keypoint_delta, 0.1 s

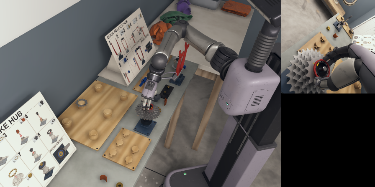R 122 857 907, 0 100 0, -41 0 -91, 37, tips 13 14 104, 20 64 105, 5 63 105, -9 36 47. Base. Camera 1816, 7 66 75, 99 -10 0

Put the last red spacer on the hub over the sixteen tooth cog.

R500498500501500505498500496t500498500i500503500m500503500r500499501 B500500500
